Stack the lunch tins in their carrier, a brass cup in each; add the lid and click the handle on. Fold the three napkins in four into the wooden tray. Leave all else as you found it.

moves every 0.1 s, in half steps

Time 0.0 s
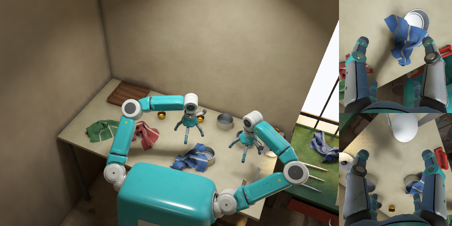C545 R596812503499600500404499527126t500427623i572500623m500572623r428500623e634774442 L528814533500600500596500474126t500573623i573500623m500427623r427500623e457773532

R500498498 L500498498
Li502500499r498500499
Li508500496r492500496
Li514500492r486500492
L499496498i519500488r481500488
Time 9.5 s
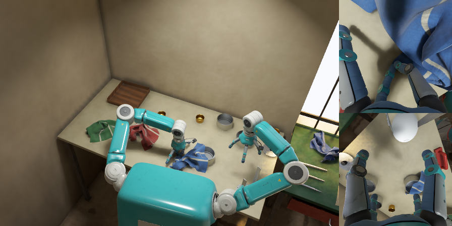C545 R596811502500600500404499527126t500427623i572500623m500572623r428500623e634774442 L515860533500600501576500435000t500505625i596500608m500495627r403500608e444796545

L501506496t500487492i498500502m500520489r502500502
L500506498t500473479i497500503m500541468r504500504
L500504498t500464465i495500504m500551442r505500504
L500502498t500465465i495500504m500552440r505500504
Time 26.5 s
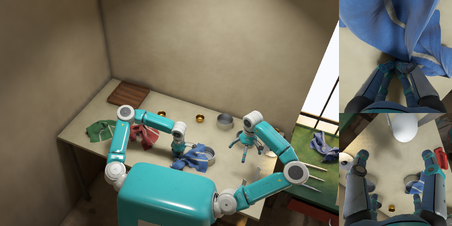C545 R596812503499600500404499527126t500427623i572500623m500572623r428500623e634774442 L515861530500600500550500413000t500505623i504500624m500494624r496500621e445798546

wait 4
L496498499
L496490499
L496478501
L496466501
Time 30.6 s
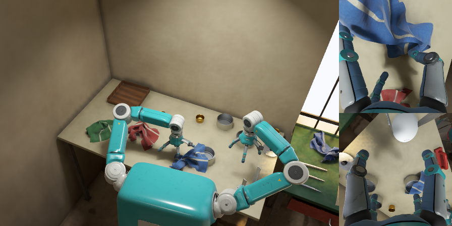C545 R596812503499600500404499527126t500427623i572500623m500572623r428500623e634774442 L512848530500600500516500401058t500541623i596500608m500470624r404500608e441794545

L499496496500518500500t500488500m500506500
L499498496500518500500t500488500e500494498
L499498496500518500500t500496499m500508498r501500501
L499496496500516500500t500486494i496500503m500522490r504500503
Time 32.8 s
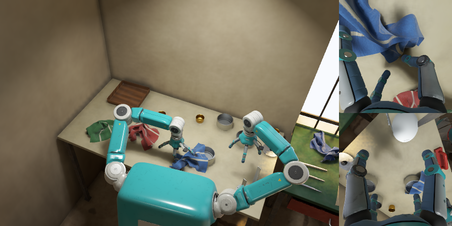C545 R596812503499600500404499527126t500427623i572500623m500572623r428500623e634774442 L512850528500600500477500403037t500525623i596500608m500475623r404500608e442797546

L500508498
L501508496
L503508497
L503508497
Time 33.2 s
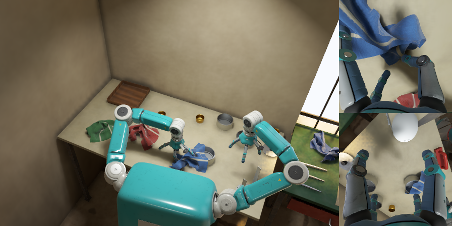C545 R596812503499600500404499527126t500427623i572500623m500572623r428500623e634774442 L512852527500600500476500403037t500525623i596500608m500475623r404500608e443798546

L500508498
L500508498
L502508499
L503508497
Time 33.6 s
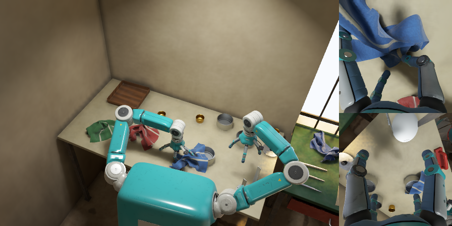C545 R596812503499600500404499527126t500427623i572500623m500572623r428500623e634774442 L513855527500600500476500403037t500525623i596500608m500475623r404500608e443799546

L501508496
L501508496
L502508499
L502506499
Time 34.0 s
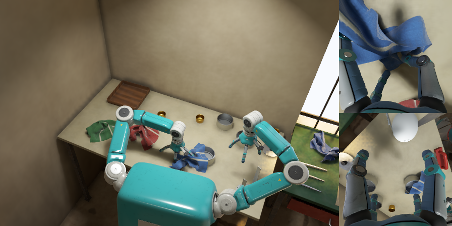C545 R596812503499600500404499527126t500427623i572500623m500572623r428500623e634774442 L513857527500600500476500403037t500525623i596500608m500475623r404500608e444801547

L500504498
hold
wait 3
L500498498
L500502498
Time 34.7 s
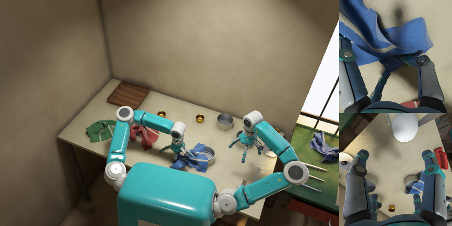C545 R596812503499600500404499527126t500427623i572500623m500572623r428500623e634774442 L513858527500600500476500403037t500525623i596500608m500475623r404500608e444801547

L499506498
L499506498
L499506498
L501508496
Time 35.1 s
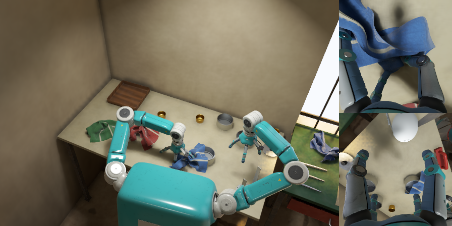C545 R596812503499600500404499527126t500427623i572500623m500572623r428500623e634774442 L513860527500600500476500403037t500525623i596500608m500475623r404500608e444802547

L501508496
L500506498
L500498498
Lt500501500
hold
L498496500
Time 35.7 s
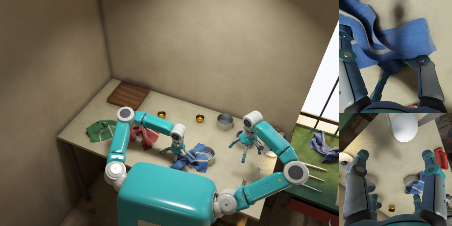C545 R596812503499600500404499527126t500427623i572500623m500572623r428500623e634774442 L513861526500600500476500403037t500525623i596500608m500475623r404500608e444803547

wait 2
L500498498
L500500498
L500502500502500500500
L500504500
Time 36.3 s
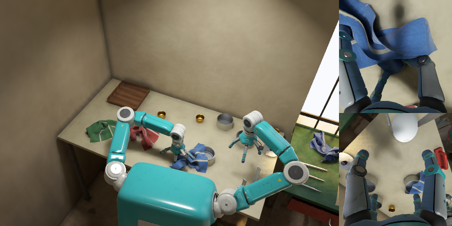C545 R596812502499600500404499527126t500427623i572500623m500572623r428500623e634774442 L513861526500600500476500403038t500526623i596500608m500475623r404500608e444803547

hold
L499504498m500499500
Lt500500501
hold
L500504500
hold
Lt500501501
Lt500499501m500501501
Lt500496500m500504500
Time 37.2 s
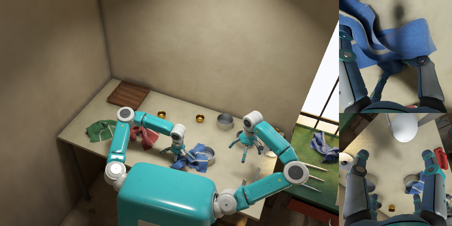C545 R596812502499600500404499527126t500427623i572500623m500572623r428500623e634774442 L513861526500600500476500403037t500525623i596500608m500474623r404500608e444803547

Lt500495500m500505500
Lt500495500m500505500
L498504500t500496500m500505500
L498502500t500496500m500505500
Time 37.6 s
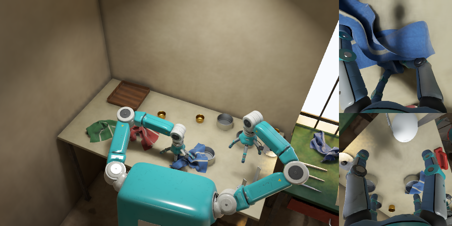C545 R596812502499600500404499527126t500427623i572500623m500572623r428500623e634774442 L513861526500600500476500403026t500519623i596500608m500480623r404500608e444803547

Lt500496500m500505500
L498504500m500504500
Lt500497500m500504500
Lt500497501m500504500
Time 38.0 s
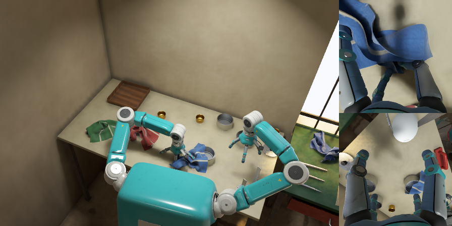C545 R596812502499600500404499527126t500427623i572500623m500572623r428500623e634774442 L513861526500600500476500403017t500515622i596500608m500485623r404500608e444803547

L500504500500500500500t500497501m500504500
Lt500497501m500504500
Lt500502500m500505500
L498504500m500505500
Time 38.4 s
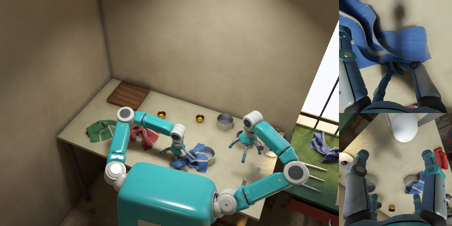C545 R596812502499600500404499527126t500427623i572500623m500572623r428500623e634774442 L513861526500600500476500403009t500511623i596500608m500489623r404500608e444803547

Lm500505500
Lm500504500
Lm500504500
Lm500504500
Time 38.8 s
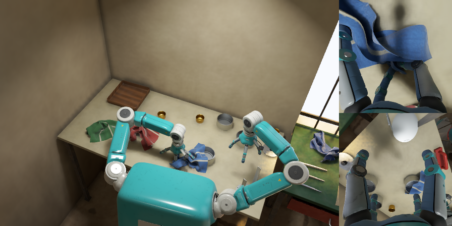C545 R596812503499600500404499527126t500427623i572500623m500572623r428500623e634774442 L513861527500600500476500403006t500513622i596500608m500494623r404500608e444803547

Lm500505502
L499504498m500505503
Lt500498500m500506500
Lt500482491i499500501m500521481r501500501
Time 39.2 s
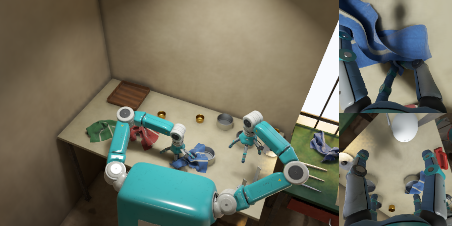C545 R596812502499600500404499527126t500427623i572500623m500572623r428500623e634774442 L513860527500600501476501403002t500516623i596500608m500500625r404500608e444803547

L499506498t500470479i497500503m500534457r503500502
Lt500465471i495500504m500538443r505500504
L499502498t500468473i495500504m500539446r505500504
L499502498i495500504m500540447r505500504
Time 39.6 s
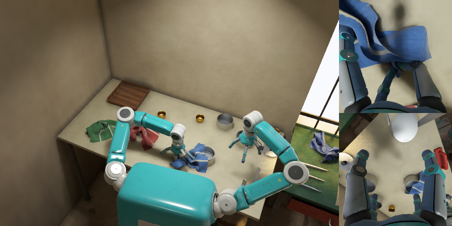C545 R596812502499600500404499527126t500427623i572500623m500572623r428500623e634774442 L513861526500600500476500403000t500511621i592500612m500499624r408500612e444803547

L499504498i495500504r505500504
Li494500504r506500504
Li494500504r506500504
Li494500504r506500503
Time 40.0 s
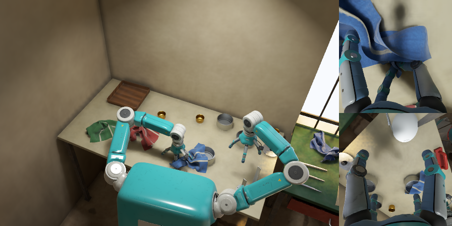C545 R596812502499600500404499527126t500427623i572500623m500572623r428500623e634774442 L513861526500600500476500403000t500511621i586500616m500499624r414500616e444803547

Li494500503r505500503
Li494500503r505500503
Li494500503
Lr504500502
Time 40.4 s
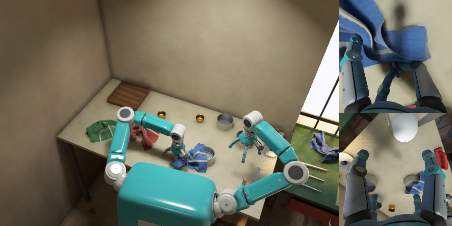C545 R596812502499600500404499527126t500427623i572500623m500572623r428500623e634774442 L513861526500600500476500403000t500511621i580500620m500499624r420500620e444803547

Li496500502r504500502
Li496500502r504500502
hold
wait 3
L496492499
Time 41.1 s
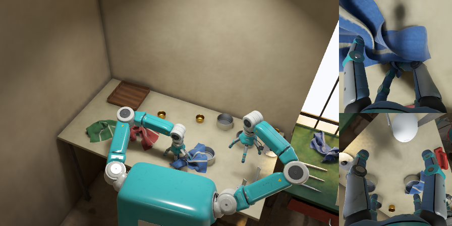C545 R596812503499600500404499527126t500427623i572500623m500572623r428500623e634774442 L513861526500600500476500403000t500511621i577500621m500499624r425500622e444803547

L492480500
L489464502
L489452504
L487444501500496500500
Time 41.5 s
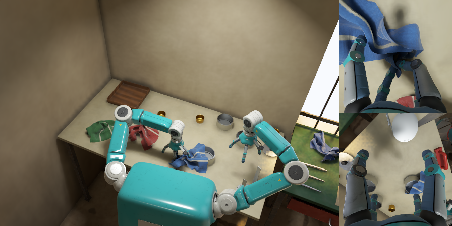C545 R596812503499600500404499527126t500427623i572500623m500572623r428500623e634774442 L511853527500600500477500403000t500511621i575500622m500499624r425500622e442800546

L487440501500492500500
L488438499500486502500
L490438498500482502500
L491438496500480500500
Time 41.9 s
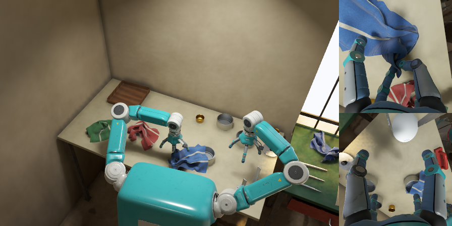C545 R596812503499600500404499527126t500427623i572500623m500572623r428500623e634774442 L509840527499600500488500401000t500511621i575500622m500499624r425500622e439793545

L489440495500480500500t500470475
L491440496500480500500e489462485
L491440496500480500500
L491438496500480500500
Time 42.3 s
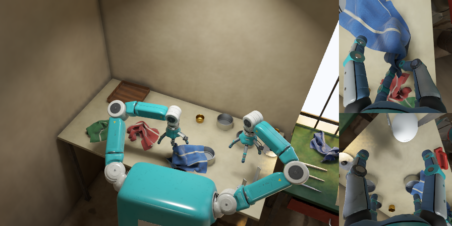C545 R596812503499600500404499527126t500427623i572500623m500572623r428500623e634774442 L507827526500600500503500400000t500511621i575500622m500499624r425500622e437785541

L488438497500480500500
L491438496500482500500
L491440496500482502500
L491446496500482502500
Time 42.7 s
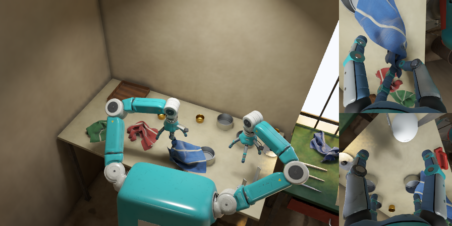C545 R596812503499600500404499527126t500427623i572500623m500572623r428500623e634774442 L504814526499600500517500402000t500511621i575500622m500499624r425500622e436779538

L493452496500484500500
L495464497500488500500
L495476497500494500500
L496488499
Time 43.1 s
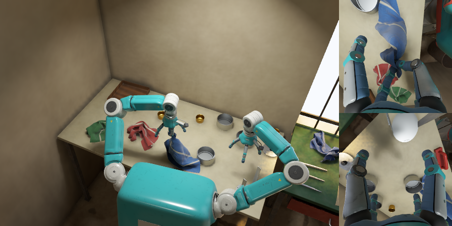C545 R596812503499600500404499527126t500427623i572500623m500572623r428500623e634774442 L503808526500600499524500403000t500510621i575500622m500499624r425500622e435775536

L500494500500498500500
hold
hold
L499498498
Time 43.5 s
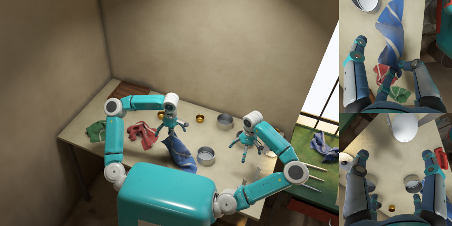C545 R596812503499600500404499527126t500427623i572500623m500572623r428500623e634774442 L503808526499600499525500403000t500510621i575500622m500499624r425500622e435775536

R499494498 L499494498
R499482496e507502506 L499482496e503498503
R499466496e508494510 L499466496502500499500e508494508
R500456498e506480510 L499456496e511488507
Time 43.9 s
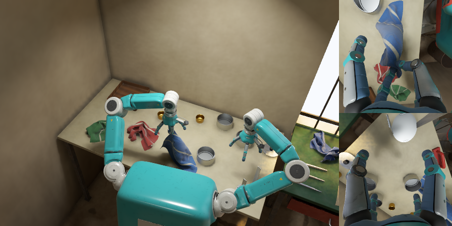C545 R596807502499600500404499527126t500427623i572500623m500572623r428500623e635773443 L503803525500600500525500403000t500510621i575500622m500499624r425500622e436774537

R499446498502500499500e504474509 L499448498e513480505
R499448498e503470507 L500448498e510474500
R500456498500500500500e501468504 L500454498e506472499
R500456498e501468504 L499456498e506472499
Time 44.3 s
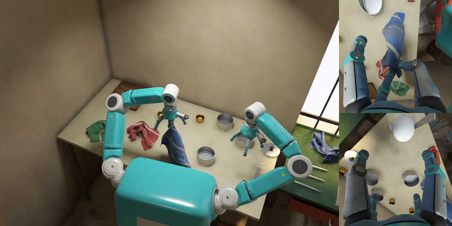C545 R596796502500600501404499527126t500427623i572500623m500572623r428500623e636767445 L503792525500600500525500403000t500510621i575500622m500499624r425500622e438769537

R500456500e501466504 L498458500e504470499
R500456498e499466504 L500456500e505468497
R500458498e499468504 L500458500e507470497
R500460500e501470504 L500462498e504472499
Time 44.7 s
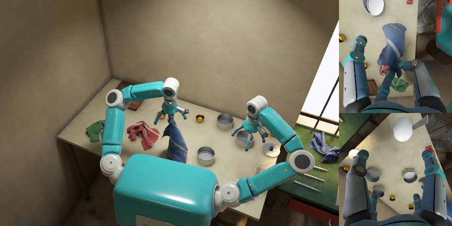C545 R596787502500600501404499527126t500427623i572500623m500572623r428500623e636760446 L503783525500600500525500403000t500510621i575500622m500499624r425500622e439762536

R500458500e501470506 L500458498e504470499
R498458500e502472509 L500458500e506472499
R499466498e502474509 L500466500e504476501
R500476500e504480507 L500476500e501482502
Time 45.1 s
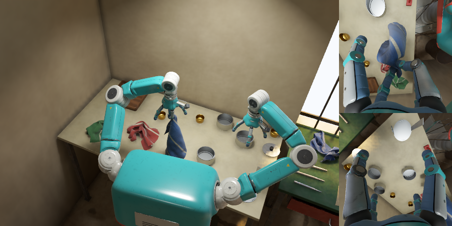C545 R596779502500600501404499527126t500427623i572500623m500572623r428500623e636753447 L503776526500600500525500403000t500510621i575500622m500499624r425500622e440756536

R500490500498500500500e504496509 L498490500498500501500
Re503506507
L500498498500500500500
hold
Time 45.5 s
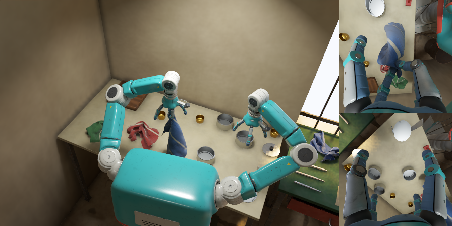C545 R596779503500600500404500527126t500427623i572500623m500572623r428500623e637753448 L503776526500600500525500403000t500510621i575500622m500499624r425500622e440755537

hold
hold
hold
hold
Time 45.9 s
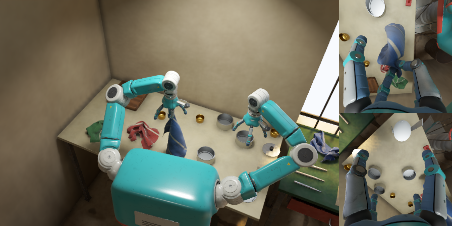C545 R596779503500600500404500527126t500427623i572500623m500572623r428500623e637753448 L503775526500600500525500403000t500510621i575500622m500499624r425500622e440755537

hold
hold
hold
hold
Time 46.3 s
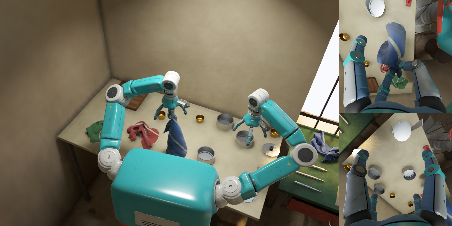C545 R596779503500600500404500527126t500427623i572500623m500572623r428500623e637753448 L503775526500600500525500403000t500510621i575500622m500499624r425500622e440755537

hold
hold
hold
hold
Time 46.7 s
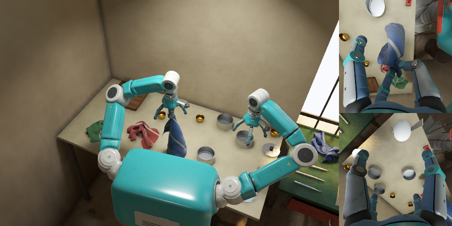C545 R596779503500600500404500527126t500427623i572500623m500572623r428500623e637753448 L503775526500600500525500403000t500510621i575500622m500499624r425500622e440755537

hold
hold
hold
hold
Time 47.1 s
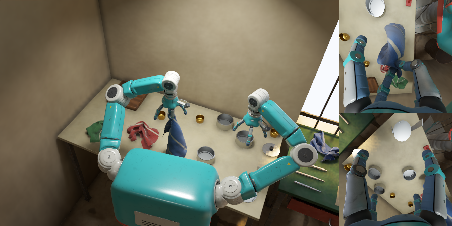C545 R596779503500600500404500527126t500427623i572500623m500572623r428500623e637753448 L503775526500600500525500403000t500510621i575500622m500499624r425500622e440755537

hold
hold
hold
hold
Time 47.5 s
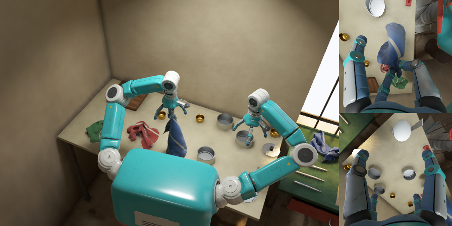C545 R596779503500600500404500527126t500427623i572500623m500572623r428500623e637753448 L503775526500600500525500403000t500510621i575500622m500499624r425500622e440755537

hold
L499498498500494500500
L497500495500486500500e489488495
L494500492500478500500e480474489
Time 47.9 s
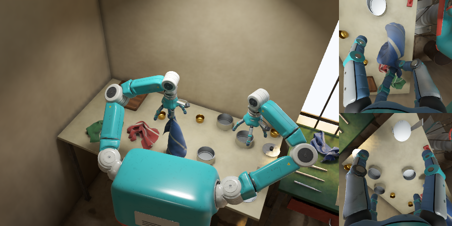C545 R596779503500600500404500527126t500427623i572500623m500572623r428500623e637753448 L503776525500600500532500405000t500510621i575500622m500499624r425500622e440754536

L494500492500472500500e477470486
L494502492500470500500e477468484
L492504490500468500500e475468484
L492504490500466500500e477470482
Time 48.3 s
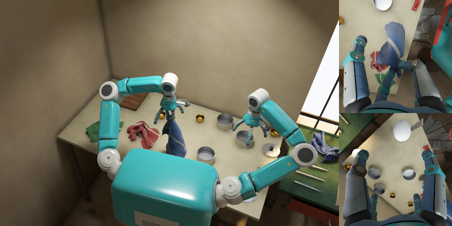C545 R596779503500600500404500527126t500427623i572500623m500572623r428500623e637753448 L501777524500600500553500415000t500510621i575500622m500498624r425500622e434747533

L492504490500466500500e482480488
L492502492500466500500
L492502492500466500500
L492504490500466500500
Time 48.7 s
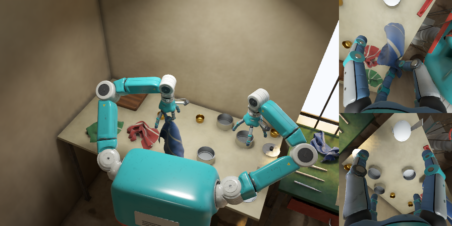C545 R596779503500600500404500527126t500427623i572500623m500572623r428500623e637753448 L500778522500600499573500432000t500510621i575500622m500498624r425500622e431744531

L492504490500466500500
L494502490502466500500
L494502492502466500500
L492504492500466500500
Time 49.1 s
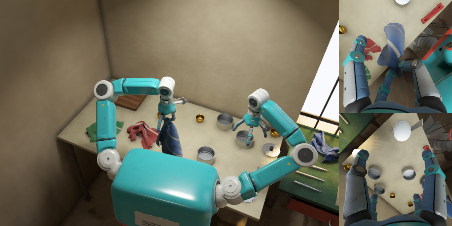C545 R596779502500600500404500527126t500427623i572500623m500572623r428500623e637753448 L498779521500600500588500453000t500510621i575500622m500498624r425500622e429742530

L492504492500466500500
L494504492500466500500
L496504493500466500500
L495504495500466500500
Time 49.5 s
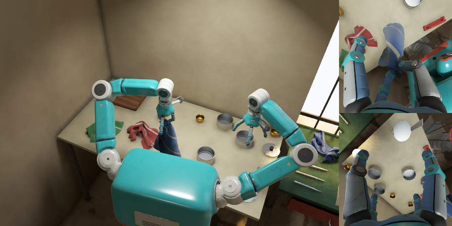C545 R596779503500600500404500527126t500427623i572500623m500572623r428500623e637753448 L497781519500600500597500477000t500510621i575500622m500498624r425500622e427741529

L495502495500466500500e490488489
L495504495500466500500
L495504495500466500500
L495504497500466500500
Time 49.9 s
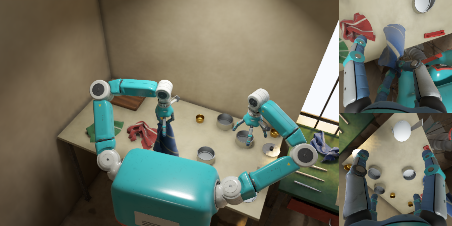C545 R596779503500600500404500527126t500427623i572500623m500572623r428500623e637753448 L496782519500600500600500503000t500510621i575500622m500498624r425500622e425739527

L496506499502470500500
L498522508502480500500
L498536518500490500500
L502540527
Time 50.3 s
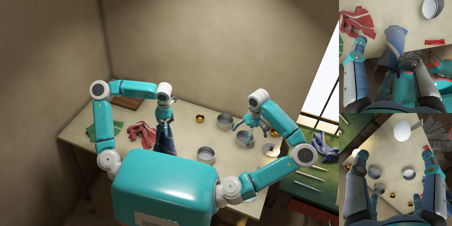C545 R596779503500600500404500527126t500427623i572500623m500572623r428500623e637753448 L496788522500600500599500517000t500510621i575500622m500498624r425500622e424740528

L507538532
L508536535
L508536535
L508536535
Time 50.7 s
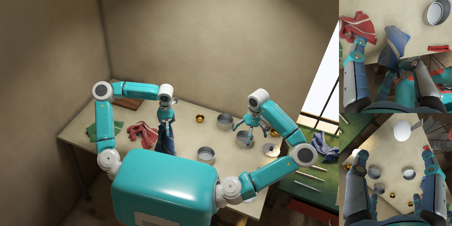C545 R596779503500600500404500527126t500427623i572500623m500572623r428500623e637753448 L498797530500600500599500516000t500510621i575500622m500498624r425500622e426745531

L509536533
L509536533
L508536535
L508538537
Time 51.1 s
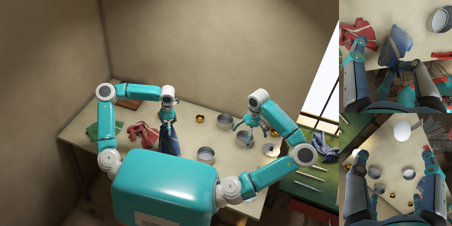C545 R596779503500600500404500527126t500427623i572500623m500572623r428500623e637753448 L500806538500600500599500516000t500510621i575500622m500498624r425500622e428751534

L510538537
L510538535
L509536533
L509536533
